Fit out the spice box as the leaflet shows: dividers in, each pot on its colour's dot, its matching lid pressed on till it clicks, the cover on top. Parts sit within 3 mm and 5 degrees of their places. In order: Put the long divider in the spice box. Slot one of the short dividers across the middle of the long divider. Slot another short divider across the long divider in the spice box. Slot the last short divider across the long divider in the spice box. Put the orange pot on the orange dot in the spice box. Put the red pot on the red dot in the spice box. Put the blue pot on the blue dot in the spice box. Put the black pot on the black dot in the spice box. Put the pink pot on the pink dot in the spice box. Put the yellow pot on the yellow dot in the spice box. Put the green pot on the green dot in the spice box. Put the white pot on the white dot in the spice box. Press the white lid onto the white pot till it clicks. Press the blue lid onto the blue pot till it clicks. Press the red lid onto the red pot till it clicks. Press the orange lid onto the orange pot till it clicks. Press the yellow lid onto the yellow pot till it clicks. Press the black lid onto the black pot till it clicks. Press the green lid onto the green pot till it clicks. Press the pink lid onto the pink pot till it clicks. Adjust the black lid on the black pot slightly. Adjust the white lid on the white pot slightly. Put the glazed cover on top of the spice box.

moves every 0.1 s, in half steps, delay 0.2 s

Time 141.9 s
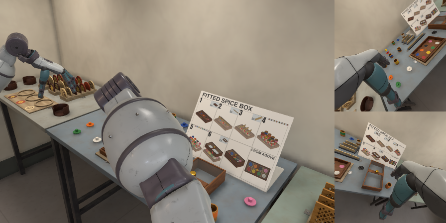C525 R491609410500600500587500549119t521486652i530630654m506630655e506580290 L375609540499600500413499451119t521514652i530370654m506370654e273630501

hold
B505499500
B518498500
B535497500
B548496499
B552495499
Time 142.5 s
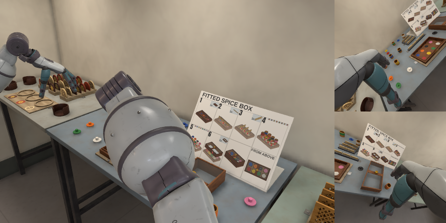C525 R495608411501600500587499549119t521486652i530630654m506630655e512580292 L380608541500600500413500451119t521514652i530370654m506370654e279630503

B546495499
B532497500
hold
hold
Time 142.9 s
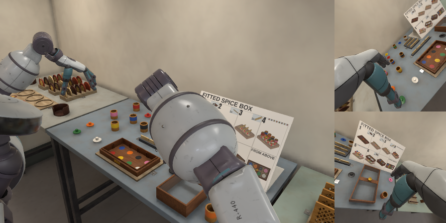C525 R516610420499600500587501549119t521486652i530630654m506630655e529580299 L400609550498600500413498452119t521514652i530370654m506370654e297630511

hold
hold
hold
hold
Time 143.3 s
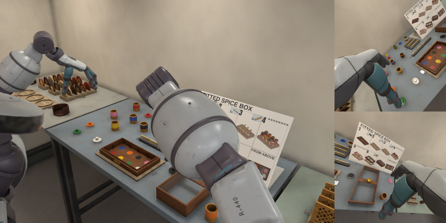C525 R513609419500600500587500549119t521486652i530630654m506630655e529580300 L398609550499600500413499451119t521514652i530370654m506370654e296630511

hold
hold
hold
hold
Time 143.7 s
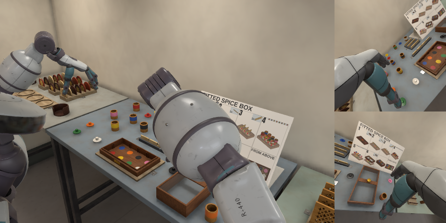C525 R514609420500600500587500549119t521486652i530630654m506630655e529580300 L399609550499600500413499451119t521514652i530370654m506370654e297630511

hold
hold
Ri501500500m501500500
Ri503500500m502500500
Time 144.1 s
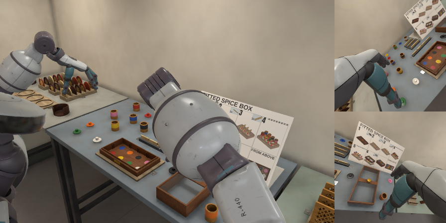C525 R514609420500600500587500549119t521486652i530629654m506630655e529580300 L399609550499600500413499451119t521514652i530370654m506370654e297630511

Rm503500500
Ri503501500
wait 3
R500500503i500497501
R498500517t500503501i500494501m500496500 Lt500497501i500503501m500504500
R494500535t500507501i500491501m500493500 Lt500493501i500507501m500507500
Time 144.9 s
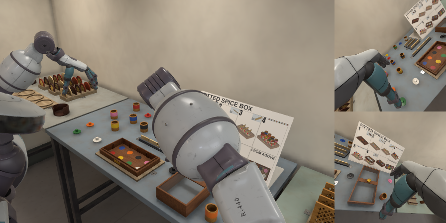C525 R514609420500600500587500549119t521486652i534630654m509630655e529580300 L399609550499600500413499451119t521514652i530370654m506370654e297630511

R487500560t500510501i500490500m500490500 Lt500490501i500510501m500510500
R482502576500498500500t500511501i500490500m500489500e504486579 Lt500489500i500510500m500511500
R482502586500496500500t500510500i500490500m500489500e502484583 Lt500490500i500510500m500511500
R482500586500494500500t500510500i500490500m500489500 Lt500490500i500510500m500511500
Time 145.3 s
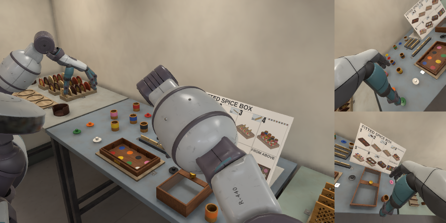C525 R512609428500600500587500549105t522495653i534618655m509622654e530578311 L399609550499600500413499451105t522505653i530380655m506378654e297630511

R482500586502492499500t500511500i500489500m500489500 Lt500489500i500511500m500511500
R482502586502492499500t500511500i500489500m500489500 Lt500489500i500511500m500511500
R484500585502494499500t500511500i500489500m500489500e491492582 Lt500488500i500511500m500511500
R484500585502494499500t500510500i500489500m500489500e489490576 Lt500489500i500510500m500511500
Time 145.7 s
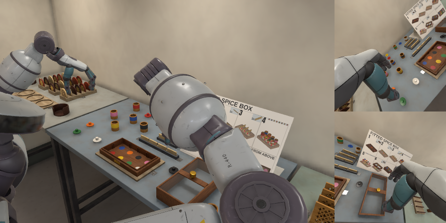C525 R509609446500600500585500553079t521508653i534605655m509608654e530576328 L399609550499600500413499451079t522492653i530393655m506392654e297630511

R482500586502492499500t500509500i500489500m500489500e486492578 Lt500490500i500511500m500511500
R482500586503492500500t500509500i500489500m500489500e485496576 Lt500491500i500511500m500511500
R482500586503494500500t500509500i500489500m500489500 Lt500491500i500506500m500505500
R484502585502494499500t500510500i500489500m500489500 Lt500492500i500505500m500505500
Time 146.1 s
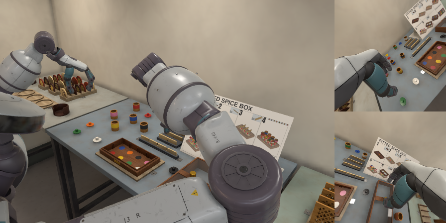C525 R505609463500600499582500557053t521520653i534591655m509594655e527575345 L399609550499600500413499451052t522479653i530406655m506406654e297630511

R482502586502492499500t500510500i500494500m500490500 Lt500498500i500503500m500503500
R482502586502492499500t500511500i500495500m500495500e475498574 Lt500502500i500502500m500501500
R482506583502494499500t500502499i500497499e474500569 Lt500495499i500505499m500502499
R482512583502494499500t501512497i499492498m500494498e472500569 Lt500499500i500501500m500501500
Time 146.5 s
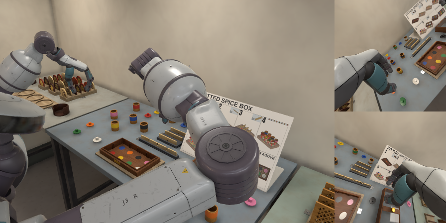C525 R502609481500600500579500561029t522531654i534580655m509581655e523575360 L399609550499600500413499451039t522472653i530413655m506413654e297630511

R483524580503492500500t500501500i500499500m500498500 Lt500498500i500502500
R486534578503492500500t500503499i500499500m500498499 Lt500493499i500504499m500503500
R487548570502494499500t501511497i499496499m500495498 Lt499500500i500499500m500501500
R488560561502494499500t499500501i500502501m500501501 Lt500501500
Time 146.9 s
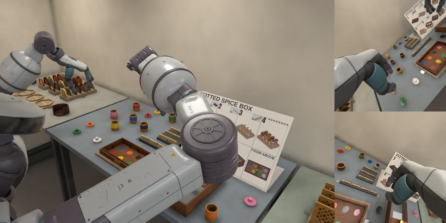C525 R498613498500600500576500565017t522539652i533575654m509577654e518577374 L399609550499600500413499451036t522470653i530415655m506414654e297630511

R488570551502494499500t500503500i500499500m500499500e489534536
R491576542502492499500t499493502i501505501m500504502e493538528 Lm500499500
R494580532502492499500e499542518
R495584524503492500500e502548516
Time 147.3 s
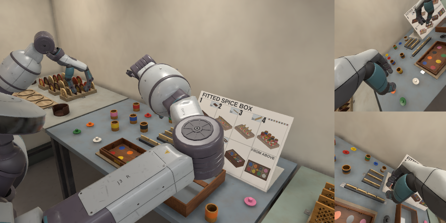C525 R496625510500600500573500568014t522542652i533575654m509576654e515584383 L399609550499600500413499451035t521470653i530414655m506415654e297630511

R498588517501494502500e504548509
R498584514e503546508
R497586510500496500500e504548505
R498584507502496499500e504546505
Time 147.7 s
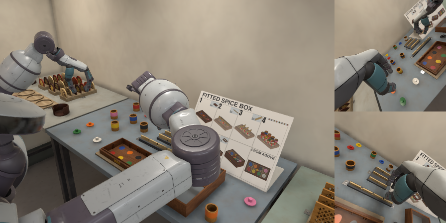C525 R495642515499600500570500572020t521538653i534578655m509578655e515593386 L399609550499600500413499451036t521470653i530414655m506414654e297630511

R500568503e504536499
R500552500
R500524500
hold
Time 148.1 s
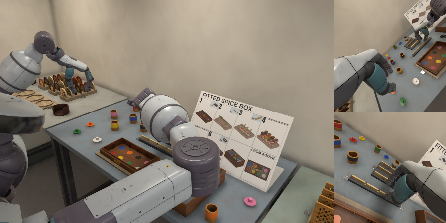C525 R494657516500600500568500573020t521538653i534578655m509578655e516601386 L399609550499600500413499451036t521470653i530414655m506414654e297630511

R500500500
hold
R502502499t500501500i500498500m500498500
R502512499t500505500i500495500m500494500
R499524498i500495500
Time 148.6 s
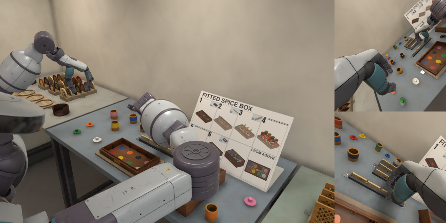C525 R494660516500600501568500573020t521538653i534578655m509578655e516602386 L399609550499600500413499451036t521470653i530414655m506414654e297630511

R500530500i500494500m500494500
R500526500t500503501i500494500m500494500
R500516500t500503501i500494500m500494500
Rt500504500i500494500m500494500
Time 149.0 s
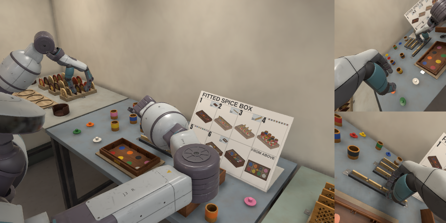C525 R494664516500600501568500573009t521543653i534572655m509571655e516605386 L399609550499600500413499451036t521470653i530414655m506414654e297630511

Rt500506500i500495500
Rt500507498i499497499m500497498
Rt502518493i498493496m499493495
Rt503528488i497488494m499488492
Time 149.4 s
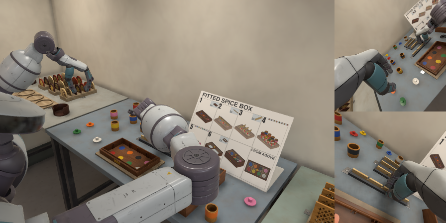C525 R494665516500600501568499573002t521544654i534567655m509567656e516606386 L399609550499600500413499451036t521470653i530414655m506414654e297630511

Rt503529488i497487494m499486493
Rm499486493
R500496500
R500484500
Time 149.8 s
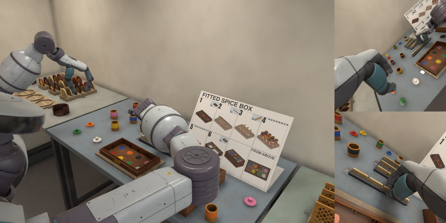C525 R494665516500600501568500573000t522547653i534566654m510566654e516606386 L399609550499600500413499451036t521470653i530414655m506414654e297630511

R499468498e500476497
R491446494e499460498
R480432487499500498500
R453440470499500496500
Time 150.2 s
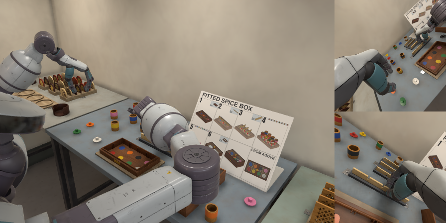C525 R494661515500600501568500573000t522547653i534566654m510566654e516602386 L399609550499600500413499451036t521470653i530414655m506414654e297630511

R425464454498500494500e501468492
R406484445500500493500e499474496
R404494442498500494500e496474501
R409502446498498494500e492484509
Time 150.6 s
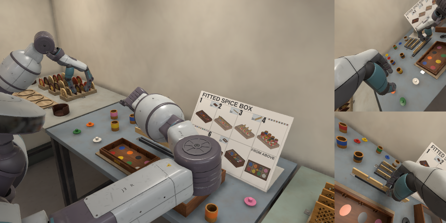C525 R484651508503600501568497573000t522547653i534566654m510566654e516595384 L399609550499600500413499451036t521470653i530414655m506414654e297630511

R421506452498498494500e490488513
R441508464498500497500e493496510
R459510476e493498510
R479506488
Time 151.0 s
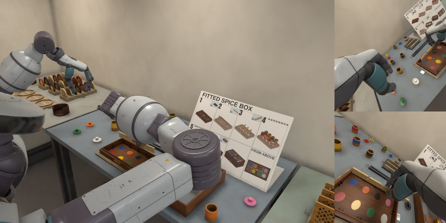C525 R467651498508600501568494574000t522547653i534566654m510566654e515592386 L399609550499600500413499451036t521470653i530414655m506414654e297630511

hold
hold
hold
R500506500
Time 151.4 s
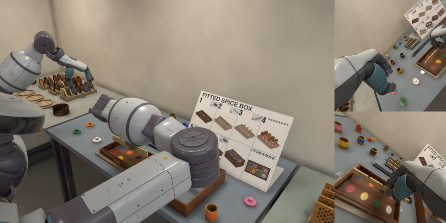C525 R463652495508600500568495573000t522547653i534566654m510566654e514592386 L399609550499600500413499451036t521470653i530414655m506414654e297630511

R500512497
R500516497502498499500
R500514497t504528488m497486492
R500512500
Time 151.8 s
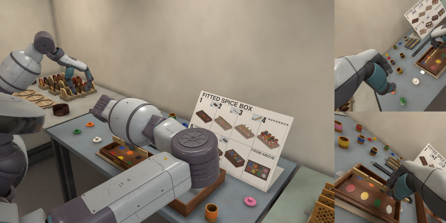C525 R463654495508600500568495573000t522547653i534566654m510566654e515593386 L399609550499600500413499451036t521470653i530414655m506414654e297630511

R500512500
R498510501
R497506502
R495500504
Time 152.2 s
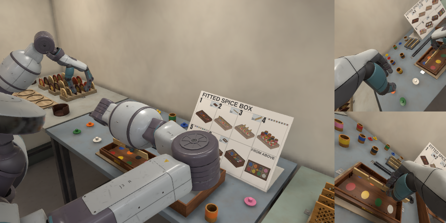C525 R463656495508600501567494574000t522547653i534567654m508566654e515595386 L399609550499600500413499451036t521470653i530414655m506414654e297630511

R494500505
R495504504501500502500
R498508501504500505500
R502510499505500506500
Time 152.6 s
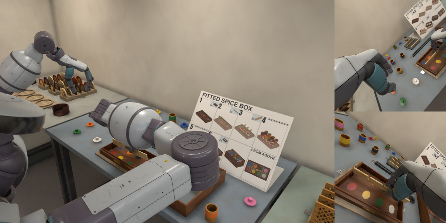C525 R462657496508600501567494574000t522547653i534567654m508566654e514595387 L399609550499600500413499451036t521470653i530414655m506414654e297630511

R503512498506500505500
R503514498e507506490
R503514498501500502500
R502514499
